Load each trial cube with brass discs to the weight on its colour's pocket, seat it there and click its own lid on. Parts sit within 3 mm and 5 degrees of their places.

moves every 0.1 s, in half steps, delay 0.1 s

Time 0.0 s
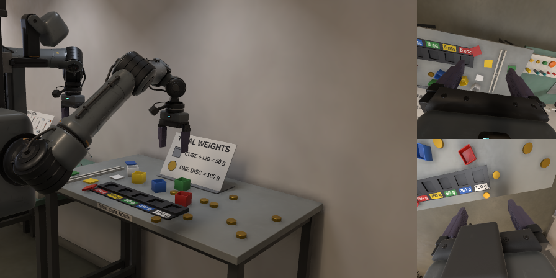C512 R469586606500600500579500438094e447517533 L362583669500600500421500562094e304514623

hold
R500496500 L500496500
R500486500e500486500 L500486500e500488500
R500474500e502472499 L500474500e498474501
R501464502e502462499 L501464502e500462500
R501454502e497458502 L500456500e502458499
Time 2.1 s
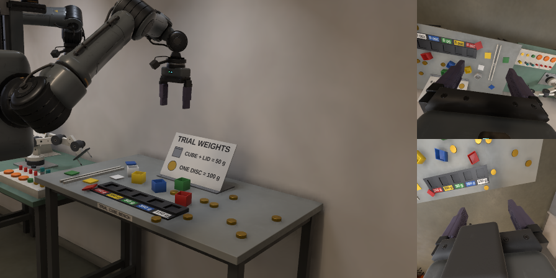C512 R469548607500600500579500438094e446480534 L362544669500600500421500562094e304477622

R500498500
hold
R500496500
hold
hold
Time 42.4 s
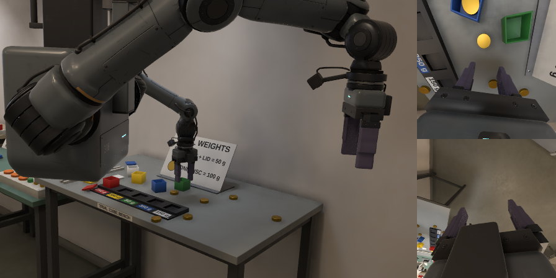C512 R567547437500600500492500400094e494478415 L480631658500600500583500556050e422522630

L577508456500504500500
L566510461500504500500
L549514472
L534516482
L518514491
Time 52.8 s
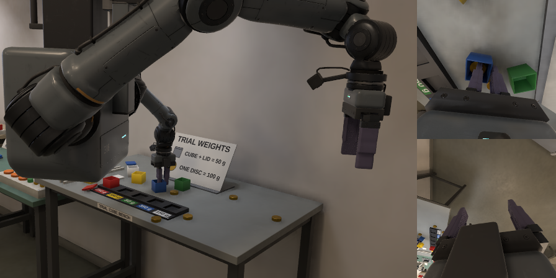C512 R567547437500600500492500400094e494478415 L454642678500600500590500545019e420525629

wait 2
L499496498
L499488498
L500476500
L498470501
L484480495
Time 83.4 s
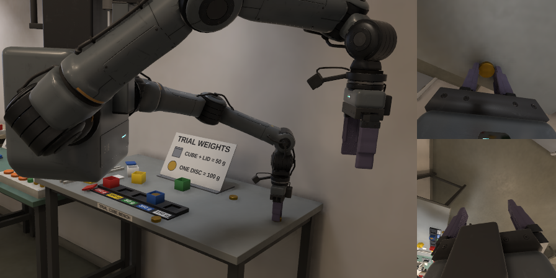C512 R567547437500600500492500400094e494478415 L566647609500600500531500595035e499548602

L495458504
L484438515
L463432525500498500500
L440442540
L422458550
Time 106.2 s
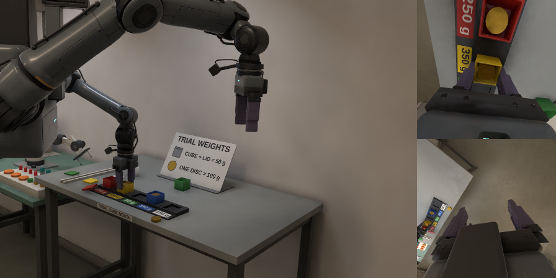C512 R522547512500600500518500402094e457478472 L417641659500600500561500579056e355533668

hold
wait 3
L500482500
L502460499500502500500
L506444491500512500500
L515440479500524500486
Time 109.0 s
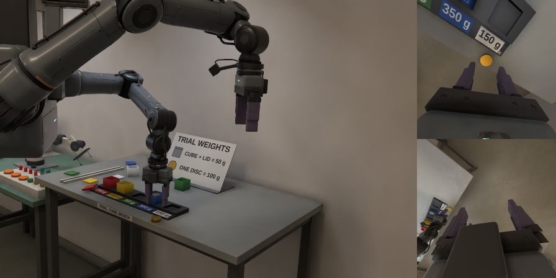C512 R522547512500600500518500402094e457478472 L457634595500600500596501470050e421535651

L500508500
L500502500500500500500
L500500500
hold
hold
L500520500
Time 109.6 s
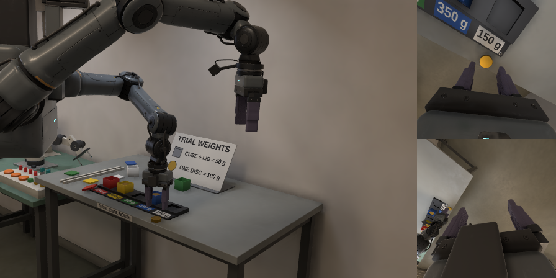C512 R522547512500600500518500402094e457478472 L457636595500600500595500469050e421537651

L498538501
L498544501
L498540501
L498528501
L500516500
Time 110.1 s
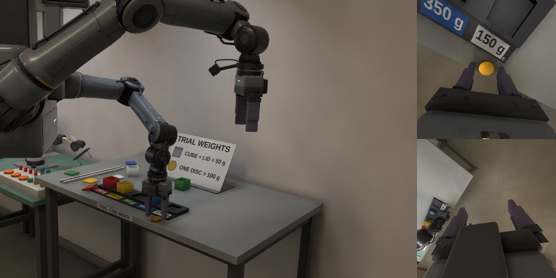C512 R522547512500600500518500402094e457478472 L457646595500600500595500469050e422541650

hold
L500502500
L500500500500500500460
L500500500500500500460
L500500500500500500460
hold
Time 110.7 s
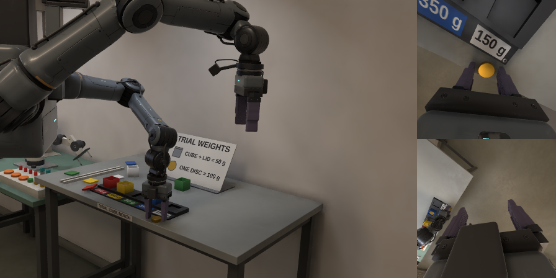C512 R522547512500600500518500402094e457478472 L457647595500600500595500469049e422543649

L500498500500500500460
L500498500500500500490
L500500500500500500490
L500500500500500500490
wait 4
L501478502e500484503
L499456506e494470509
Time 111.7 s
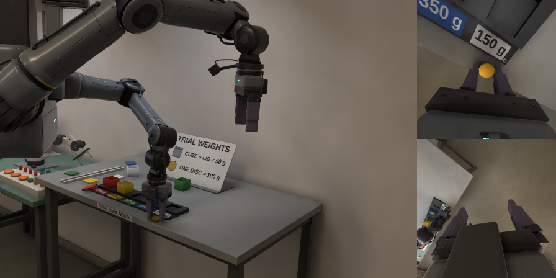C512 R522547512500600500518500402094e457478472 L457647595500600500595500469035e422543649

L492440523500496500500e477462522
L485432544500492500500
L478442568500488500500
L470460587500488503500
L465476598500488503500
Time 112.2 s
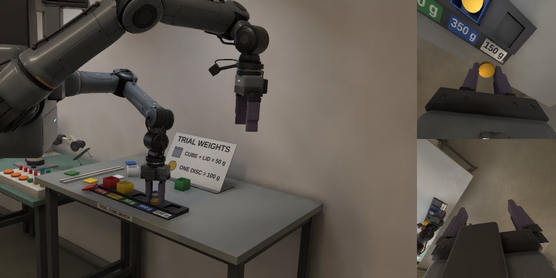C512 R522547512500600500518500402094e457478472 L454632604501600500597499475035e413534657

L465488601500486500500
L465496601502486499500
L466500602500486500500
L466500602500486500500
L465500603500486500500
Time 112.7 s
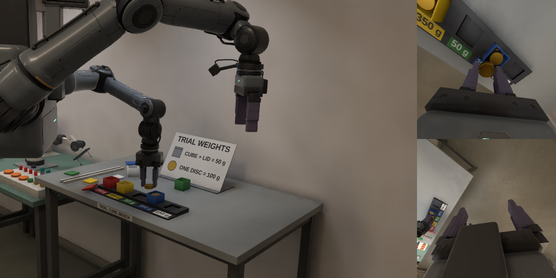C512 R522547512500600500518500402094e457478472 L445629632500600500599500487035e387532667

L465500601501486502500
L465500601503486500500
L466500602502488499500
L466500602500488500500
L466498602500486500500
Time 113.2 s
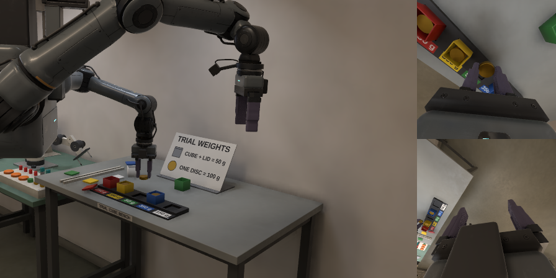C512 R522547512500600500518500402094e457478472 L435629660500600500600500500035e368533669

L466498602500486500500
L466500602502486499500
L465500601502486499500
L465498601501486502500
L466498602501486502500
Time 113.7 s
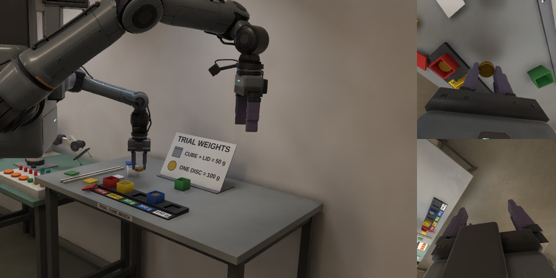C512 R522547512500600500518500402094e457478472 L426629689500600499599500513035e361533669

L466500602500488500500
L467504599502488499500
L469506590503488500500e537500503
L475508578501488502500e546498498
L484512559502492499500
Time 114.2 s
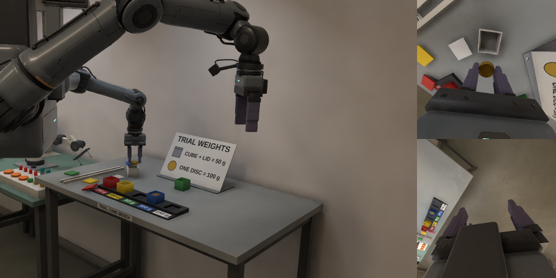C512 R522547512500600500518500402094e457478472 L417629716500600499597500525035e367534669

L488514541502496499500
L488516521501496502500
L499512508
L501506502
L500504500
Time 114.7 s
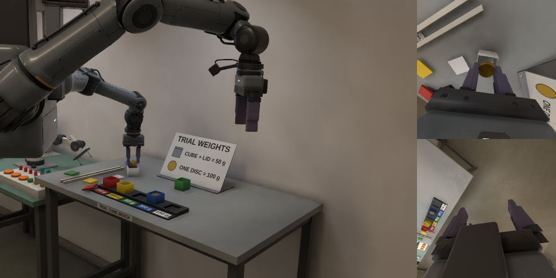C512 R522547512500600500518500402094e457478472 L414633726500600500595500530035e375535669

hold
hold
hold
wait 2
L500506500
L501514502
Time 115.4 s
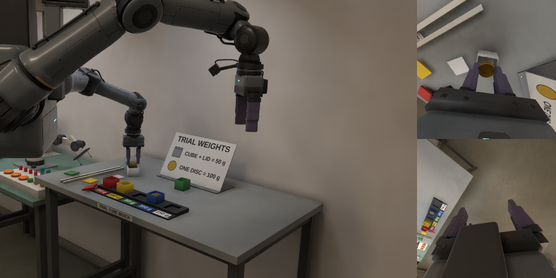C512 R522547512500600500518500402094e457478472 L414634726500600500595500530035e376536669

L500516500
L500514500500500500529
L498508501
hold
hold
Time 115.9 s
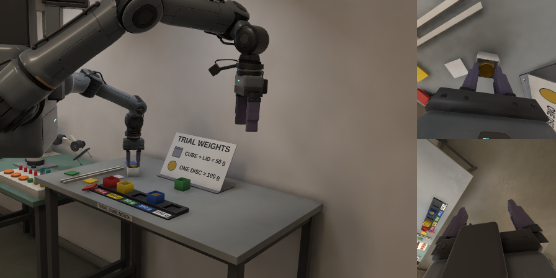C512 R522547512500600500518500402094e457478472 L414637726500600500595500530035e377537669

L501500502
hold
L500500500
hold
hold
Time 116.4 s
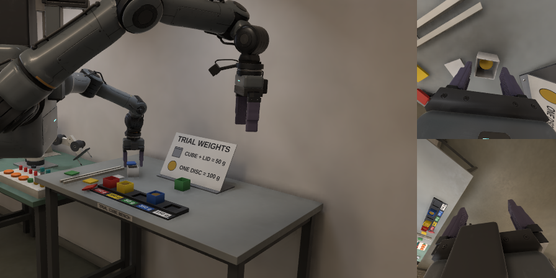C512 R522547512500600500518500402094e457478472 L414637726500600500595500530064e377537669

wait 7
L500516500
L500530497
L502526496
L502516499
hold
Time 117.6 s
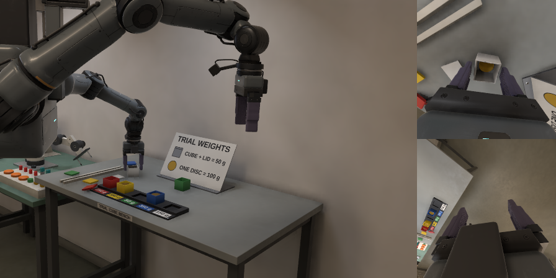C512 R522547512500600500518500402094e457478472 L414642726500600500595500530064e379539668

hold
L500500500500500500460
L500500500500500500460
L500500500500500500460
hold
L500500500500500500460
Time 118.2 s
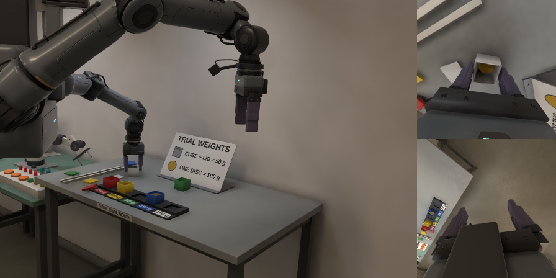C512 R522547512500600500518500402094e457478472 L414643726500600500595500530050e379539668

L500500500500500500490
L500500500500500500490
L500500500500500500490
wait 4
L500484500
L500468500
L502452499500498500500
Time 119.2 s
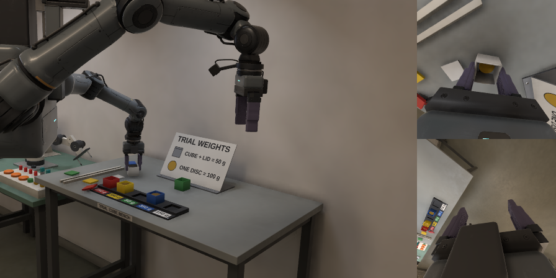C512 R522547512500600500518500402094e457478472 L414640726500600500595500530049e379539668

L506442491500494500500
L514444475500492500500
L522456459500492500500
L530476443498490501500
L534492435498490501500
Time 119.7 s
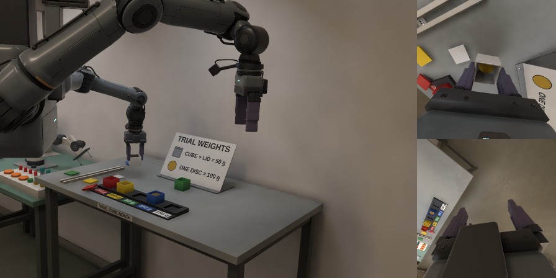C512 R522547512500600500518500402094e457478472 L417627719500600501593500536049e370534669

L536500434499490498500
L536500434499490498500
L534500432500490500500
L537500433500490500500
L537500433498490501500
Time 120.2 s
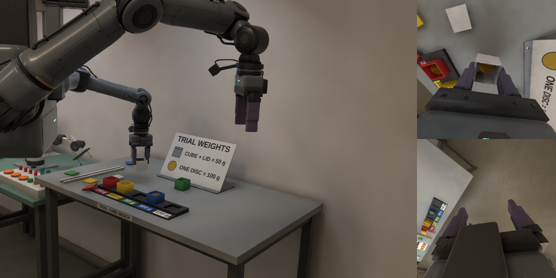C512 R522547512500600500518500402094e457478472 L427627700500600501589500545049e366533669

L536498434498490501500
L536498434499490498500
L534500432499490498500
Re500500500 L534500432500492500500e524492499
L537500433500492500500
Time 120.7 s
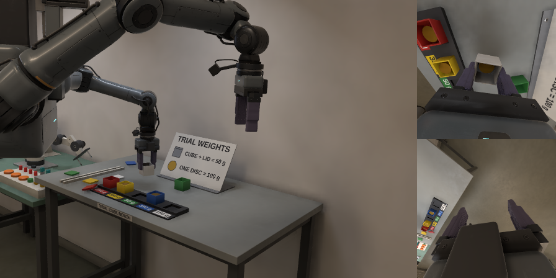C512 R522547512500600500518500402094e457478472 L437627681500600500584500554049e369533669

L538498434500490500500
L536500434498490501500
L536498434500490500500
L536498434500490500500
L536500434499490498500
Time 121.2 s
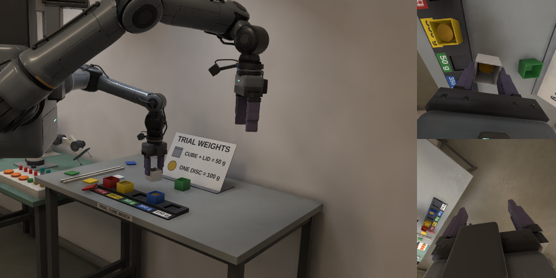C512 R522547512500600500518500402094e457478472 L447627663500600501579500561049e378532669

L536500434499490498500
L536500434500490500500
L537498433498490501500e554494490
L536498431498490501500
L536498434500490500500
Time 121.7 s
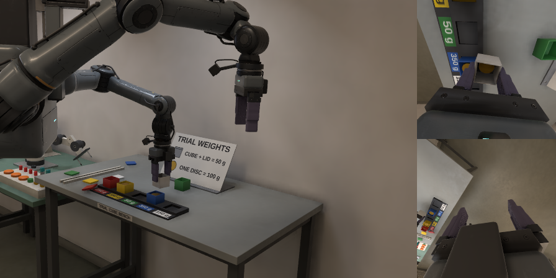C512 R522547512500600500518500402094e457478472 L456627644500600500573500569049e391532666

L534500435500492500500
L536500434500492500500
L537500433499490498500
L534504435499490498500
L526518448500490500500e547508476
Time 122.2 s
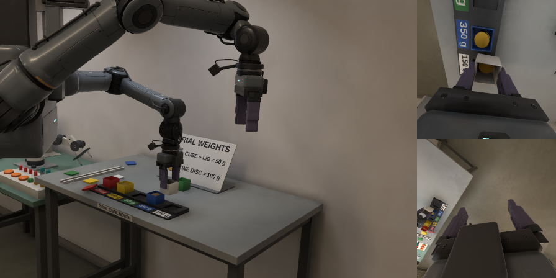C512 R522547512500600500518500402094e457478472 L466627625500600500566500575049e406533661

L518532464500492500500e539510479
L511534482500496500500
L504530495500496500500
L500520500
L500512500
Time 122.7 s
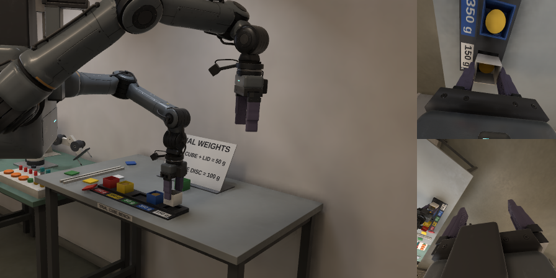C512 R522547512500600500518500402094e457478472 L469635618500600500561500579049e414536656

hold
hold
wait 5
L498506501
L497512502
L498516501
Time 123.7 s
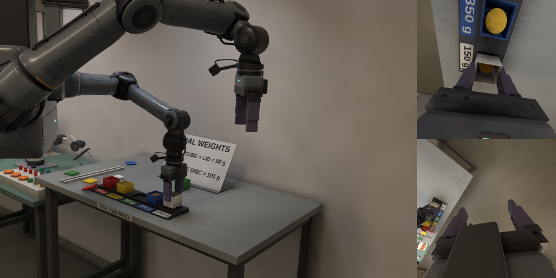C512 R522547512500600500518500402094e457478472 L470637619500600500561500579049e415537656

L500516500
L500516500
L501512502
L501506502
hold
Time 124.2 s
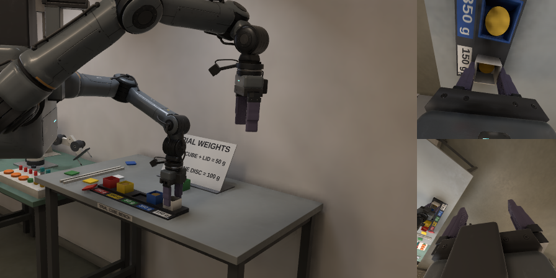C512 R522547512500600500518500402094e457478472 L469641619500600500561500579049e415539655

hold
L499502498500500500515
hold
hold
hold
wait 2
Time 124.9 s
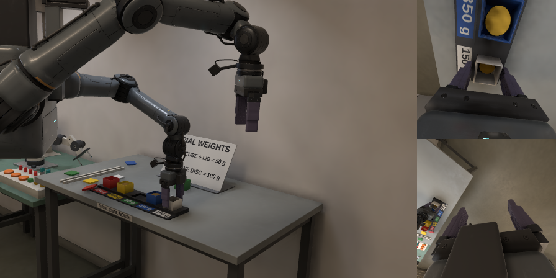C512 R522547512500600500518500402094e457478472 L469641619500600500561500579064e415539655

hold
hold
L501480502
L501458502
L502438509
L501428522
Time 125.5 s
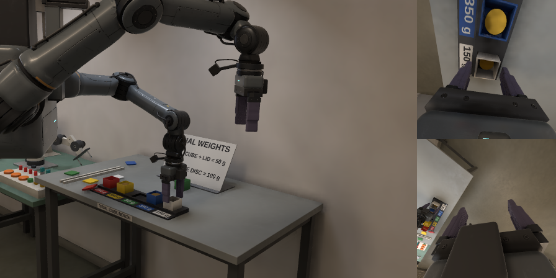C512 R522547512500600500518500402094e457478472 L469635619500600500562500579064e414537656

L504444552500498500500e476468518
L505468581
L507488597
L508498601501498502500
L508500601
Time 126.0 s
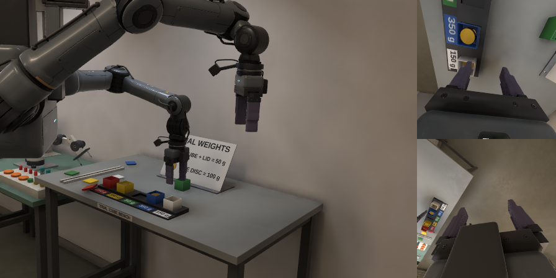C512 R522547512500600500518500402094e457478472 L471625638500600500561500580064e407531660

L508500601500498500500
L506500602e494494502
L508500601
L509500600502498499500
L507502597
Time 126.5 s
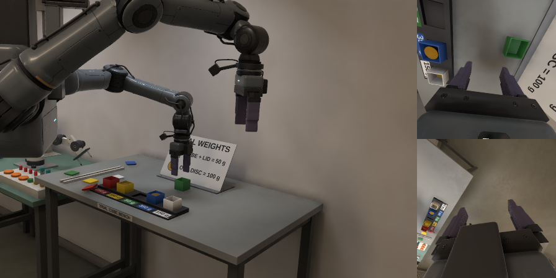C512 R522547512500600500518500402094e457478472 L473625666500600499559501580064e405531661

L506510585
L506522568
L504534542
L503536518502498499500
L501528504
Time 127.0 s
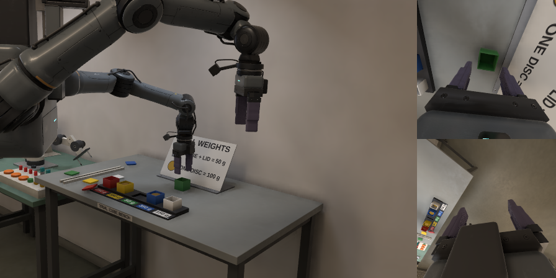C512 R522547512500600500518500402094e457478472 L475630684500600499559501581064e411534658

L500516503
L501506502
L500502500
hold
hold
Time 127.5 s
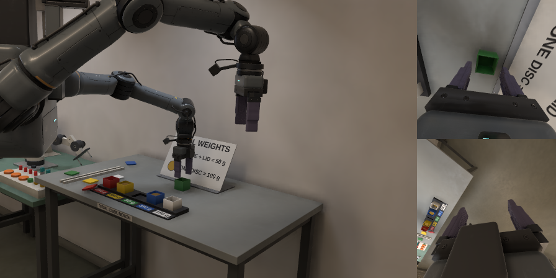C512 R522547512500600500518500402094e457478472 L475634685500600500558500581064e412537657

hold
L500516500
L499532498
L499538498
L500532500
L500524500
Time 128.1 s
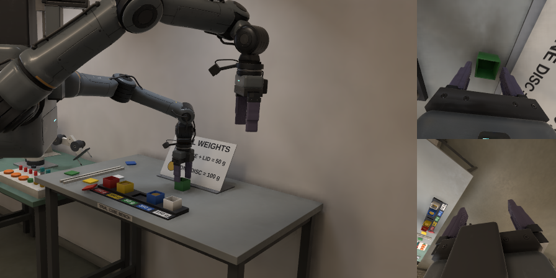C512 R522547512500600500518500402094e457478472 L475639685500600500558500581064e413540656

L500514500
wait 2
L500500500500500500460
L500500500500500500460
L500500500500500500460
hold
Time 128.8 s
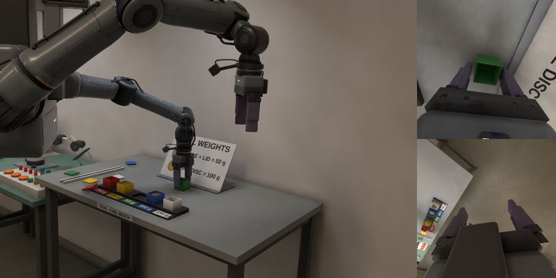C512 R522547512500600500518500402094e457478472 L475643685500600500558500581064e414542655

hold
L500500500500500500460
L500500500500500500490
L500500500500500500490
L500500500500500500490
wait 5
L499478498
L495458494e482468516
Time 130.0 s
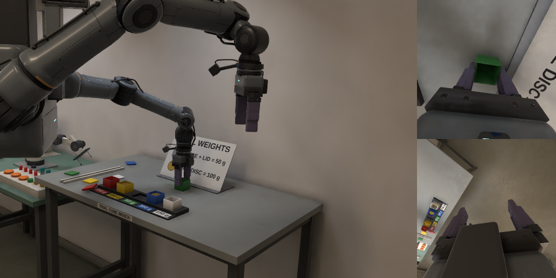C512 R522547512500600500518500402094e457478472 L475643685500600500558500581049e414542655

L479448481500502500500
L460450463
L441460444
L432474431498502501500
L424488424
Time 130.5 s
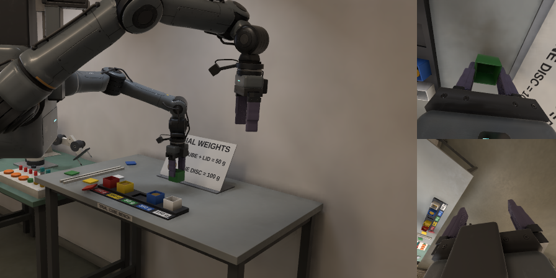C512 R522547512500600500518500402094e457478472 L466630677501600501559499581049e400533664

L423496423498502501500
L422502421498502501500
L423508423498502501500
L432514431498502501500
L442518441
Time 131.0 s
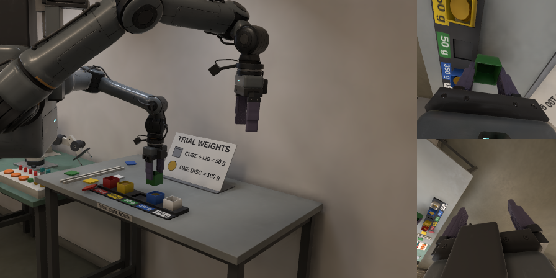C512 R522547512500600500518500402094e457478472 L445629656500600500561499580049e379533669

L457524459
L473526473500502500500
L488522487
L496514495
L500508500
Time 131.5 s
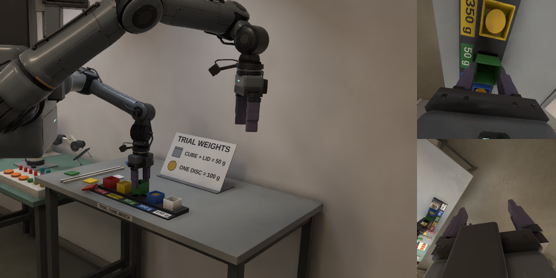C512 R522547512500600500518500402094e457478472 L435635646500600500562500579049e373535669

hold
hold
L500500500
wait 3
L498502501
L497504502
L498506501
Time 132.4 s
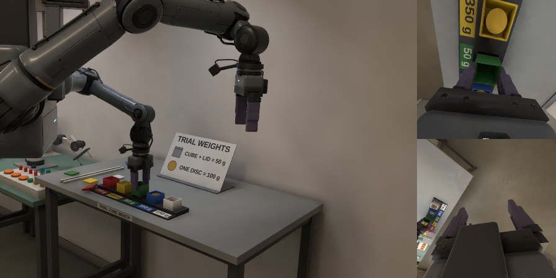C512 R522547512500600500518500402094e457478472 L435637646500600500562500579049e373535669

L500508500
L500514500e508494501
L500518500e512496499
L501514502
L498512501
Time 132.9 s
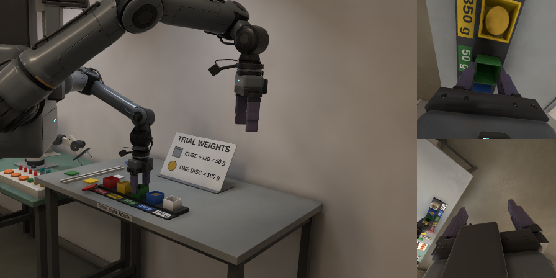C512 R522547512500600500518500402094e457478472 L435640646500600500562500579049e375535669

L500508500
hold
hold
L500500500
hold
hold
hold
L500500500500500500515
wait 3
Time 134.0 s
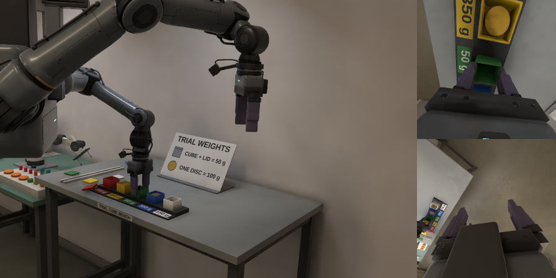C512 R522547512500600500518500402094e457478472 L434641646500600500562500579049e375535669

hold
hold
hold
hold
L500480500
L497458500499498498500
